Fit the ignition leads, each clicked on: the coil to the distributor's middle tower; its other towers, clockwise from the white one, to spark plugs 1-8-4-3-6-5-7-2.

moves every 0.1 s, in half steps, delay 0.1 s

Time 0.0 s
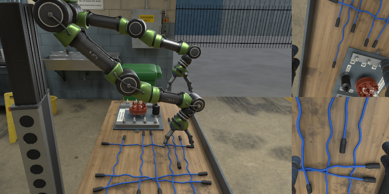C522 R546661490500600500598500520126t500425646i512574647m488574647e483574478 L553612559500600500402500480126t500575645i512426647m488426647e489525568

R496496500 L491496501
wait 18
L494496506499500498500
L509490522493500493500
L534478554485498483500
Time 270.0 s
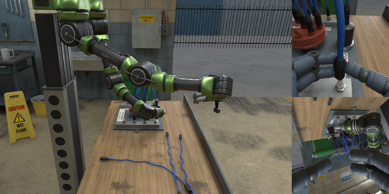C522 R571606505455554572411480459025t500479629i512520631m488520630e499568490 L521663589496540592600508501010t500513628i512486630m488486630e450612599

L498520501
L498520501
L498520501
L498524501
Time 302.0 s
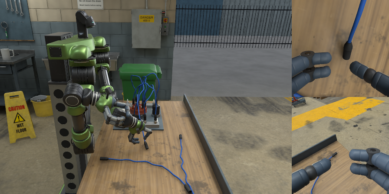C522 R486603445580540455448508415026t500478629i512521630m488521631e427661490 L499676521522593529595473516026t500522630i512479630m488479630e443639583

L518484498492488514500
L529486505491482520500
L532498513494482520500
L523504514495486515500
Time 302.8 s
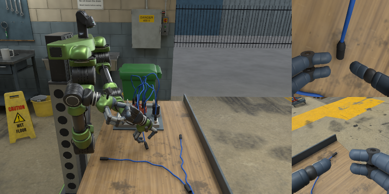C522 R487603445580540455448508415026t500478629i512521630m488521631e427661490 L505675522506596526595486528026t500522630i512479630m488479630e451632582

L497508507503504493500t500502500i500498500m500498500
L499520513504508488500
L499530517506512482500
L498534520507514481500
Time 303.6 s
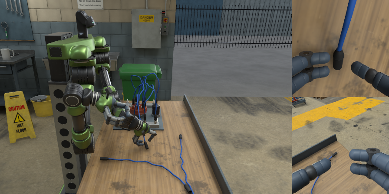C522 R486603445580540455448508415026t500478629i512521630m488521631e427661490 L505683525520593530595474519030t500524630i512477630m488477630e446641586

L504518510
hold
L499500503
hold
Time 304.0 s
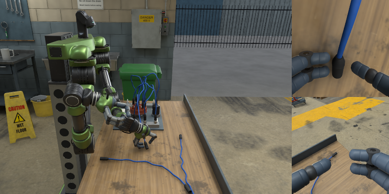C522 R487603445580540455448508415026t500478629i512521630m488521631e427661490 L506687527521593530594472518030t500524630i512477630m488477630e446643588

hold
Lt500495500i500505500m500505500
hold
Lt500495500m500505500
Lt500495500i500505500m500505500
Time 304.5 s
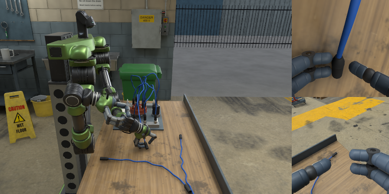C522 R487603445580540455448508415026t500478629i512521630m488521631e427661490 L506687527521593530594472518022t500520630i512481630m488481630e446643588

Lt500495500i500505500m500505500
Lt500495500m500505500
Lt500495500i500505500m500505500
Lt500496497i500503498m500503498
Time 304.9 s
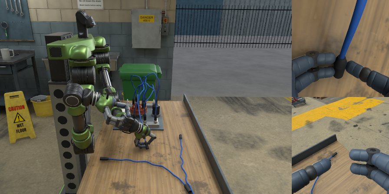C522 R486603445580540455448508415026t500478629i512521630m488521631e427661490 L506687527521593530594472518014t500516630i512485631m488485631e446643588

Lt500487490i500509494m500510494
Lt500480483i500515490m500516489
Lt500479483i500517489m500518488
Lt500482487i500519489m500519488
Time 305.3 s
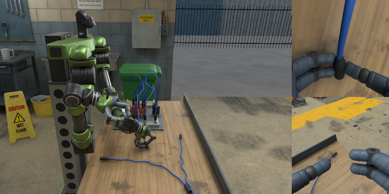C522 R487603445580540455448508415026t500478629i512521630m488521631e427661490 L506687527521593530594472518009t500511625i512485630m488486631e446643588

Lt500484491i500520488
hold
L497488502
L498472501
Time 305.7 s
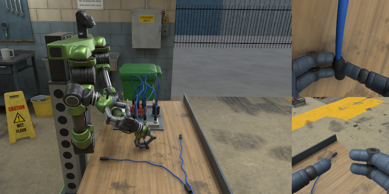C522 R486603445580540455448508415026t500478629i512521630m488521631e427661490 L506687527521593530594472518008t500511625i512485631m488486631e446643588

L499444503
L501416506499502503500
L506396520500510507500t500485492i500520487m500519487
L512390542501520513500
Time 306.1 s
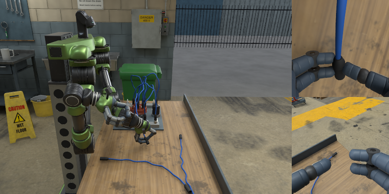C522 R486603445580540455448508415026t500478629i512521630m488521631e427661490 L507677527521593529595473518008t500511625i512485631m488486631e446643587

L513386565500524514500
L505378579499520510500
L507386578499522513500
L521412567498528520500t500485492i500520486m500520486
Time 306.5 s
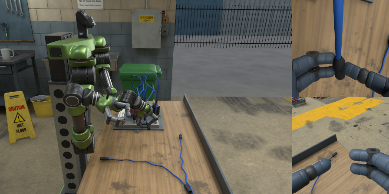C522 R487603445580540455448508415026t500478629i512521630m488521631e427661490 L508657537518595526598480505009t500511626i512485631m488486631e449646591

L535444552499534524500
L538468535497530521500
L527484521498522515500
L514492510
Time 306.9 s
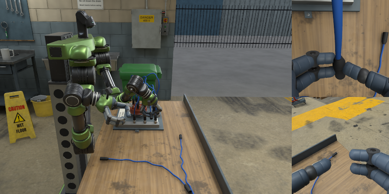C522 R487603445580540455448508415026t500478629i512521630m488521631e427661490 L514647545510597522599493488009t500511626i512485631m488486631e455646595

hold
Lt500485493i500520485m500520485
L497498502
hold
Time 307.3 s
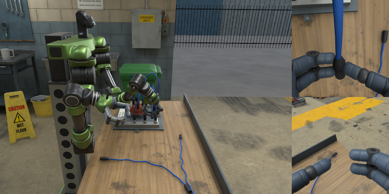C522 R486603445580540455448508415026t500478629i512521630m488521631e427661490 L515647546508597522599495484009t500511626i512485631m488486631e457646595

hold
hold
hold
hold
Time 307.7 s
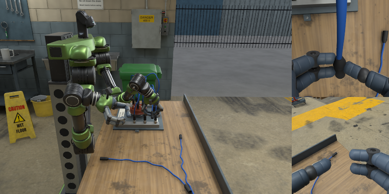C522 R487603445580540455448508415026t500478629i512521630m488521631e427661490 L515647546508597522599495485009t500512627i512486630m488486631e457646595

hold
hold
B499501500
B494504500
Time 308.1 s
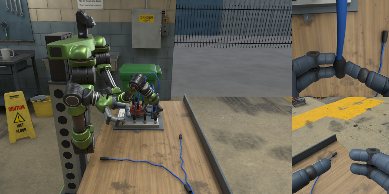C522 R486603445580540455448508415026t500478629i512521630m488521631e427661490 L515647546508597522599495485009t500512627i512486630m488486631e457646595

B485510500
B474518500
B464525499
B456530499
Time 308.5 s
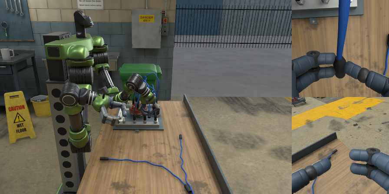C522 R480604450579541455448508415026t500478629i512521630m488521631e421661493 L508647551508597522599496485009t500512628i512486630m488486631e451646599

B451534499
L498500501 B447536500
B446537500
Lt500484492m500520484 B446537500
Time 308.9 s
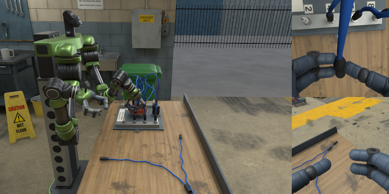C522 R458603465579540455448508415026t500478629i512521630m488521631e401661507 L486647566508597522599495484009t500512628i512486630m488486631e431646613

B449536499
B453532499
B459528499
B467522499
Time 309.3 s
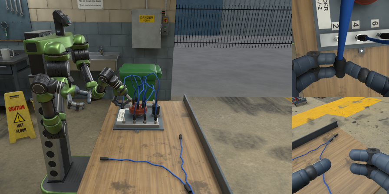C522 R436603480579540455448508415026t500478629i512521630m488521631e380661523 L465647580508597522599495484010t500513628i512486630m488486630e410646628

B477516500
B488508500
B497506500
B501512500
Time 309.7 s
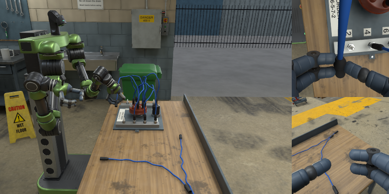C522 R427603486580540455448508415026t500478629i512521630m488521631e369661530 L456647586509597522599495484010t500513628i512486630m488486630e399646635

B500526500
B499540500
B498551500
L494494513497500499500 B498559500
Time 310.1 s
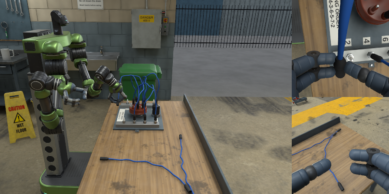C522 R429604497579541455448508415026t500478629i512521630m488521631e369661539 L457647597508597522599495484010t500513628i512486630m488486630e400646645

B498564500
B499565500
B499561500
B499555500
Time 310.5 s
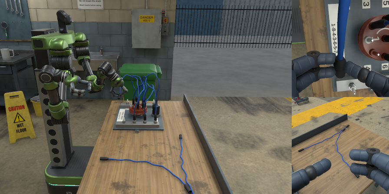C522 R428603524579540455448508415026t500478629i512521630m488521631e369661565 L457647625508597522599495484010t500513628i512486630m488486630e399646671

Lt500484492i500519485m500520483 B499547500
B500536500
B500522500
L500500496
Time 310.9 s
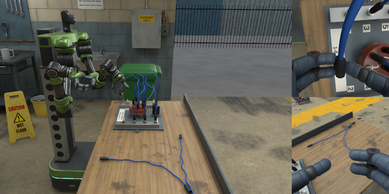C522 R428603543579540454448507415026t500478629i512521630m488521631e369661586 L457647644508597521599495484010t500513628i512487630m488486630e399646691

hold
hold
hold
hold
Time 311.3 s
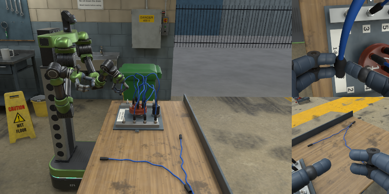C522 R428604542579541455447508415026t500478629i512521630m488521631e369661588 L457647642508597522599495484010t500513629i512487629m488486630e399646693

hold
hold
hold
hold
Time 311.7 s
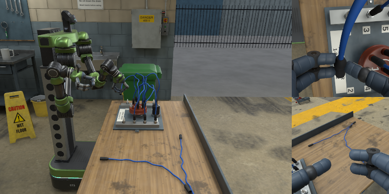C522 R428603543579540455448507415026t500478629i512521630m488521631e369661588 L457647644508597521599495484010t500513629i512487629m488486630e399646693

hold
hold
L498500504
L497506499507506496500
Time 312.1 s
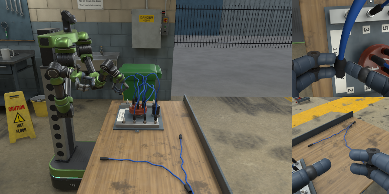C522 R428603543579540455448508415026t500478629i512521630m488521631e369661588 L457647643508597522599495484010t500513629i512487629m488486630e399646693

L496514498513514490500
L496526493523524483500
L496534493531530474500
L499540491540536466500
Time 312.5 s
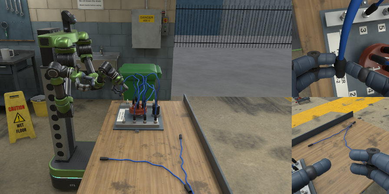C522 R428603543579540455448508415026t500478629i512521630m488521631e369661588 L457650643517594529596491474010t500513629i512487629m488486630e397648693

L504542491543540456500
L510538494546542450500
L512534497545542444500
L516528499540542440500
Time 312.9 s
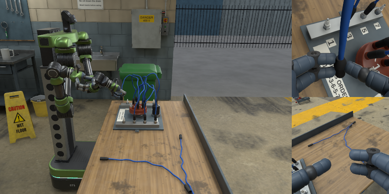C522 R428603543579540455448508415026t500478629i512521630m488521631e369661588 L459657641548576544583478449010t500513629i512487629m488486630e388655696

L517522501533540437500
L519518507527542434500
L516518511521544432500
L513520520516550436500
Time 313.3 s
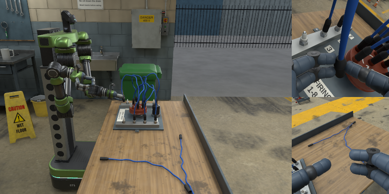C522 R428603543579540455448508415026t500478629i512521630m488521631e369661588 L463660641581542540556464426010t500513629i512487629m488486630e380666708

L507522526511554439500
L496518528508562448500
L487514525507568455500
L481504519509564469500
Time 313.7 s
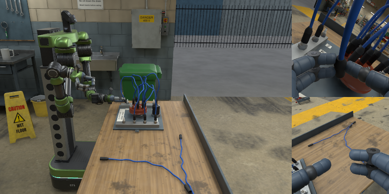C522 R428603543579540455448508415026t500478629i512521630m488521631e369661588 L465663644599509512514456411010t500514629i512487629m488486630e373677729

L480498513511556479500i500518487m500521483
L479490508510548486500
L481484512515548490500
L483478522521552496500
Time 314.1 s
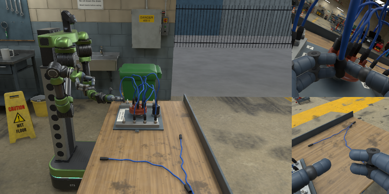C522 R428603543579540455448508415026t500478629i512521630m488521631e369661588 L461662646598496479479462410010t500514629i512487629m488486630e367681746

L489466540530552503500
L498458560536544508500
L515458585542532514500
L532468607547520518500
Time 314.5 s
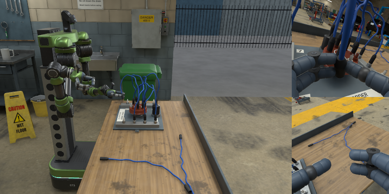C522 R428603543579540455448508415026t500478629i512521630m488521631e369661588 L460656652587504452454477414010t500514629i512487629m488486630e363682755

L555478626548510520500
L575488635545502519500
L601488628536498513500
L623482610527498505500
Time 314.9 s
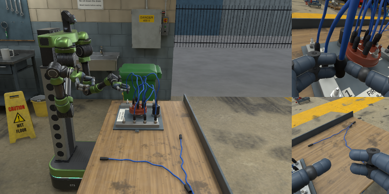C522 R428603543579540455448508415026t500478629i512521630m488521631e369661588 L470653673583527450450495414010t500514629i512487629m488486630e366682754

L643480585518504498500
L654482562513512494500
L655494537511522495500
L648508514513530499500
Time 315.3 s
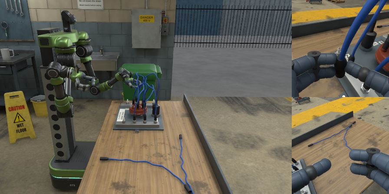C522 R428603543579540455448508415026t500478629i512521630m488521631e369661588 L494651687581532450446505416010t500514629i512487629m488486630e385679750

L628518490514538503500
L605524472513544506500
L577524457510548508500
L554522447506552510500
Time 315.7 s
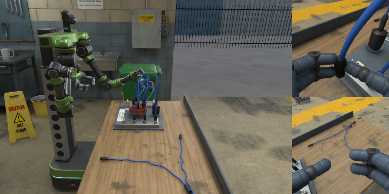C522 R428603543579540455448508415026t500478629i512521630m488521631e369661588 L516655685567537436428510431010t500514629i512487629m488486630e411667748

L533516444503552512500
L518508446500550512500
L505504452496546512500
L498502459494540509500
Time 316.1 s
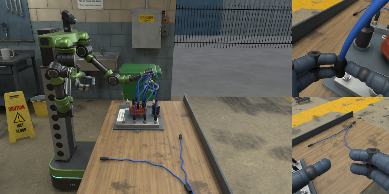C522 R428603543579540455448508415026t500478629i512521630m488521631e369661588 L522657675542542419410506457010t500514629i512487629m488486630e429652744

L494506468494530509500
L492512476496518505500
L494514487498510504500
L494510494
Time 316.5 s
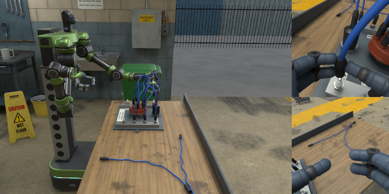C522 R428603543579540455448508415026t500478629i512521630m488521631e369661588 L521659669525540412404500473010t500514629i512487629m488486630e439639741

Li500517488m500521482
L497500502
hold
hold
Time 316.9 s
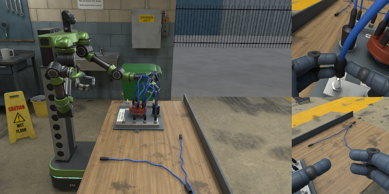C522 R428603543579540455448508415026t500478629i512521630m488521631e369661588 L521660668524540412403500474010t500514629i512487629m488486630e440637740

L499500503502498499500
L498504501506498499500
L498508501511500498500
L498510501512500500500
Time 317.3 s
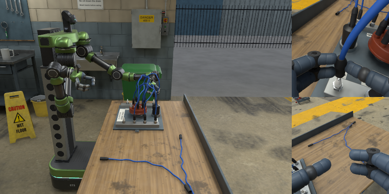C522 R428603543579540455448508415026t500478629i512521630m488521631e369661588 L521661668525542413404501473010t500514629i512487629m488486630e439638740

L498512501512500500500
L498516501
L498516501506500499500
L498518501
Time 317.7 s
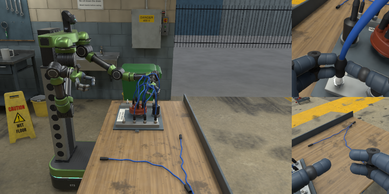C522 R428603543579540455448508415026t500478629i512521630m488521631e369661588 L521663668525547415404503473010t500514629i512487629m488486630e440637739

L498518501
L497520502
L497516502t500482490i500517489
hold
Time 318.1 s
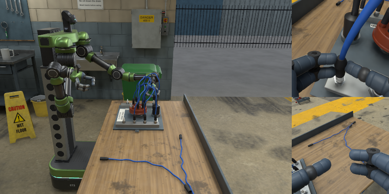C522 R428603543579540455448508415026t500478629i512521630m488521631e369661588 L521667668525548416404504474010t500514629i512487629m488486630e440637739

hold
hold
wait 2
L499508503
L499518503
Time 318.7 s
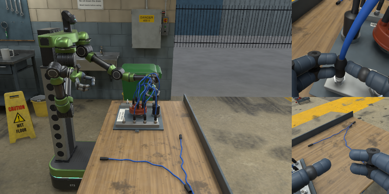C522 R428603543579540455448508415026t500478629i512521630m488521631e369661588 L521668668525548416404504474010t500514629i512487629m488487630e440637739

L498530501
L498540501
L500544500
L498550501t500478482i500516491m500517491
